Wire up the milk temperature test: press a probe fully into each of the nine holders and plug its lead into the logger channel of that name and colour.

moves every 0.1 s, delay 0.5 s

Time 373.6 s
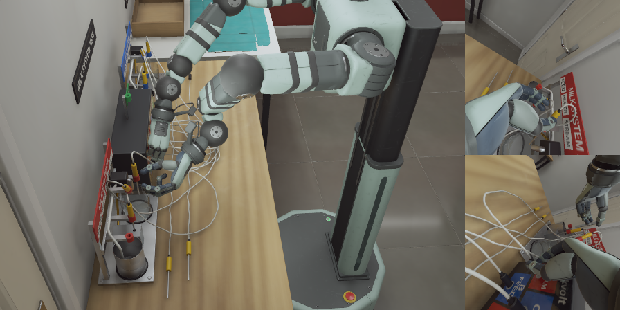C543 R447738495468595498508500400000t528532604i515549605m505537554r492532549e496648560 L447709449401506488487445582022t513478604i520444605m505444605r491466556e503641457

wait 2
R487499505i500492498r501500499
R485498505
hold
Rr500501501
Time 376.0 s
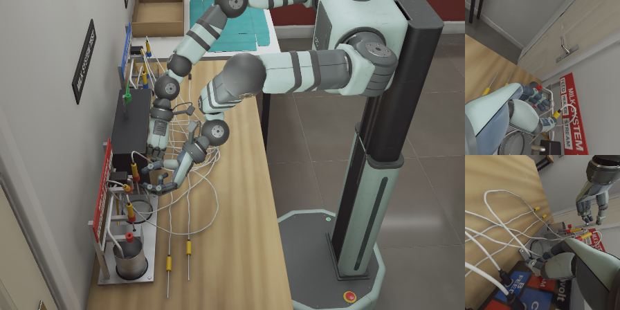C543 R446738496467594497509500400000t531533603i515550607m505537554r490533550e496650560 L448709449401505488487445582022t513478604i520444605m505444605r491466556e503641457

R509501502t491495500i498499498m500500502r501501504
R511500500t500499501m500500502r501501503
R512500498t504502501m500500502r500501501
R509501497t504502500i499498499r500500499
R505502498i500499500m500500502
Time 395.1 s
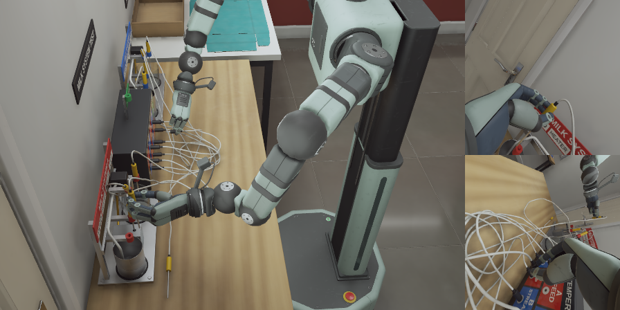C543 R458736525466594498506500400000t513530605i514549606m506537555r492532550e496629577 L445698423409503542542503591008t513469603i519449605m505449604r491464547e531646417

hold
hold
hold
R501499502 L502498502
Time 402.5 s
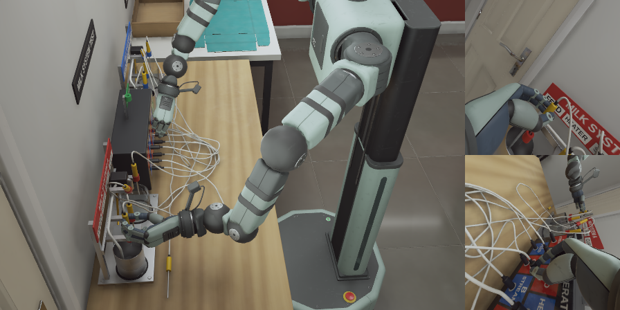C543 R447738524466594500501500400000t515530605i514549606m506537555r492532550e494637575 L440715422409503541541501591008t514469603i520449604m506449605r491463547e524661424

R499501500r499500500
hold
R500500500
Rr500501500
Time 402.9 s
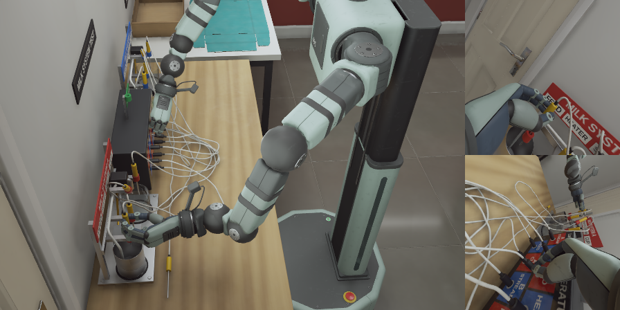C543 R445738524466594500501500400000t515535603i515544605m506537555r492532549e494638575 L440715422409502541541500591008t514469603i520449604m506449605r491463547e524661424

Rr501501501 L501499501500500500500
hold
Rr502501502
R500499501 Li498506498m499508496
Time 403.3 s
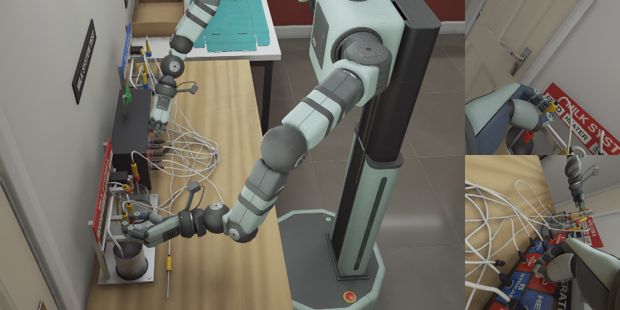C543 R444738524466594500501500400000t514536603i515544605m506537555r491531549e494638575 L440715422409503541541500591008t514469603i520449604m506449605r491463547e524661424

Rr501500502
Rr499500502
Rr498499501
L501499501
Rr498500499 L501500501
Rr499500498 L502502501
Rr500501498 L502503502500500499500
Rr501501498
Rr502501499
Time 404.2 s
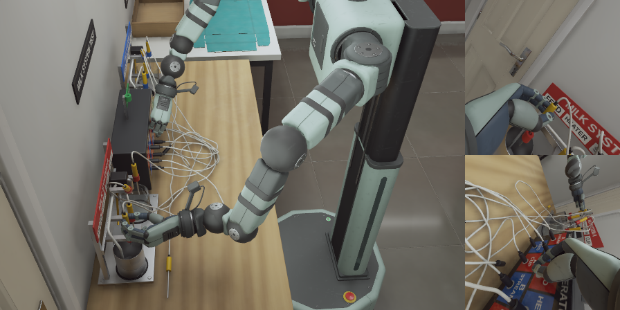C543 R445738524466594500501500400000t514536603i515544605m506537555r492532550e494638575 L440715422409502541541501591008t514469603i519449604m505449604r491463547e524661424

Rr502501500 L501502501
Rr502500502 Lt500487495i500505499m500507497
Rr501499503 L501500501t500494498i500502499m500503498
Rr500499504 L501497501t500501500i499500500m499500500
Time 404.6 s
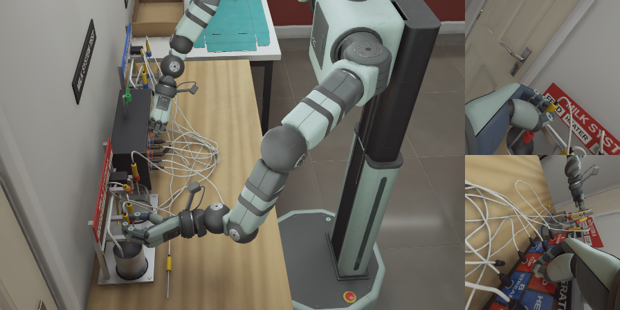C543 R444738524466594500501500400000t514536603i515544605m506537555r490531549e494638575 L440715422409503541541500591008t514469603i519449604m505449604r491463547e524661424

Rr499499504 L501496501i499499500m499500500
Rr498500503 Lt500501500m500499500
Rr498501501 Li500499500
Rr498502499 Lt501501500i500499500m500499500
Rr499501498 L501497501m500499500
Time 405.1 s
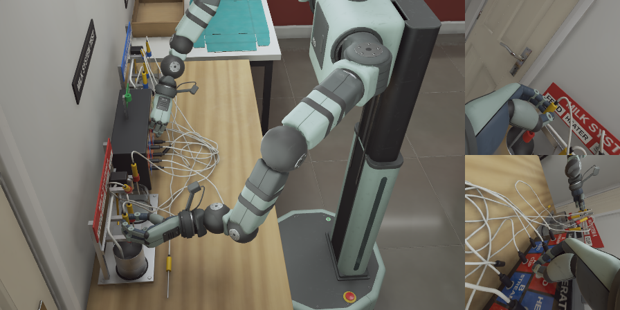C543 R445738524466594500501500400000t514536603i515544605m506537555r493532549e494638575 L440715422409503541541500591008t514470603i520449605m506449604r491463547e524661424

Rr501501497 L500494501
Rr502501496 L500493501t500501500r500500501
Rr502500497 L501494501t499502500i501500500m500499500r500501502
Rr502500498 L501496501
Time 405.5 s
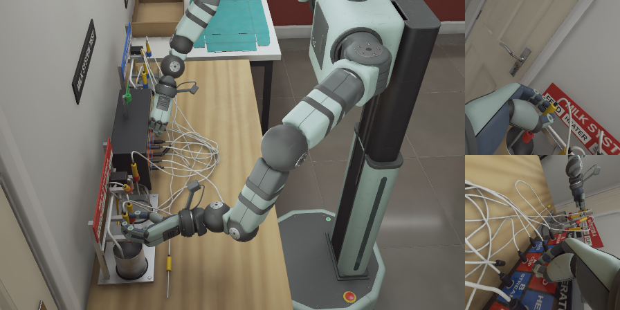C543 R444738524466594500501500400000t514536603i515544605m506537555r491531551e494638575 L440715422409503541541500591012t513472603i519447605m505447605r491463547e524660423

Rr502498501 Lr500501504
Rr501499503 Lt499502501i500499501r500501504
Rr499499504 Li500498501m500499501r500501504
Rr498500504 Lr500501504
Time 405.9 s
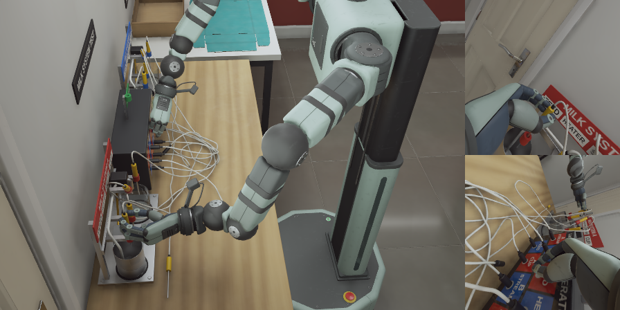C543 R444738524466594500501500400000t514536603i515544605m506537555r491533548e494638575 L440713422409503541541500591013t514473604i519447605m505447605r491463547e524658423

Lt500501500
Rr498502502 Lt500498500i500503500m500502500r500501503
Rr499503500 L500500501t500495500i500506500m500506500
hold
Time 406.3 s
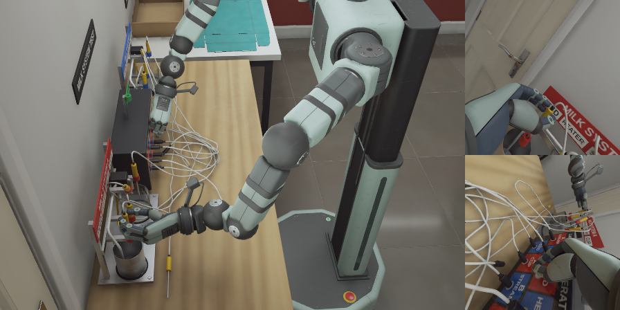C543 R445738524466594500501500400000t514536603i515544605m506537555r493531548e494638575 L440712422409503541541500591016t513475604i520446605m505446605r491465551e525658423

Rr501502498 L500499501t500495500i500506500m500506500
Rr502500498 Lt499500500i500502500
Rr502498498 Lt501487495i499507497m500506496r500500499
Rr502497499 Lt504470486i497515493m499513492r500500498
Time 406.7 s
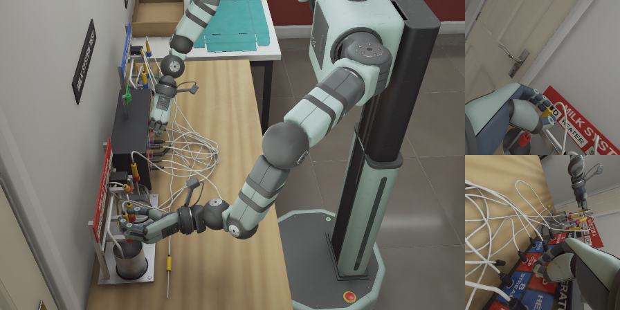C543 R444738524466594500501500400000t514536603i515544605m506537555r491531551e494638575 L440712422409503541541500591017t513475604i520446606m505446606r491466555e525658423

Lt507458473i496521489m498519487r500500497
Rr501498500 Lt507459473i496522489m498520488
Rr500499501 Li496522488r500500498
Rr498500502 Lr500500498
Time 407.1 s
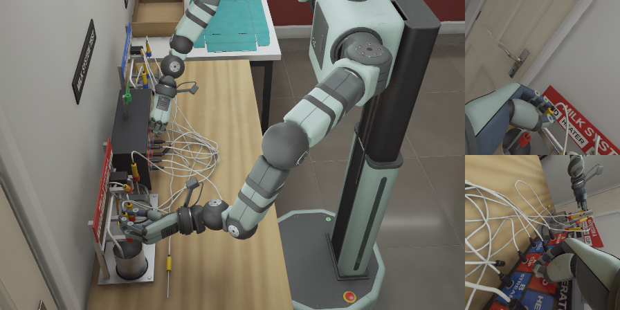C543 R445738524466594500501500400000t514536603i515544605m506537555r492533549e494638575 L439713422409503541541500591010t513474605i520451606m505451606r491467556e524658423

Rr498502502 Li495523488r500500498
Rr498503501 Lt506461474i495522488r500500498
Rr499503501 Lt505467481i495518491m498518490r500500498
Rr500503501 Lt505471485i496516493m498516492r500499498
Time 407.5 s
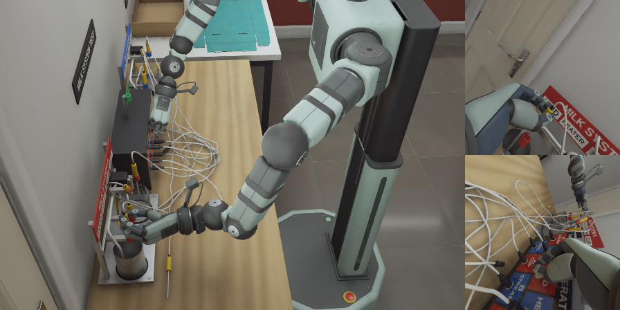C543 R445738524466594500501500400000t514536603i515544605m506537555r493530548e494638575 L439713422409503541541500591006t513470604i520452605m506451605r491467553e524658423

L501501501r500499498
Rr502500501 L501503501r500499498
Rr502498501 L501505501
Rr502498499 L502508501t504468482i494518491m497518490r500499499
